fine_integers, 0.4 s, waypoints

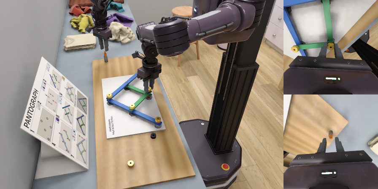R 556 -343 885, 0 0 -100, 65 -76 0, 29. L 372 59 860, 5 -1 -100, -84 -54 -4, 23. Base. Camera 540 924 1541, -12 -77 -63, -98 18 -3
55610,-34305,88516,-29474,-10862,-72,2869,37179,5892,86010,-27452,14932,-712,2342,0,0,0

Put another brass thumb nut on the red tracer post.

55670,-34408,88400,-29461,-10859,-59,2869,37338,5795,85834,-27614,15024,20,0,-16,-20,-1
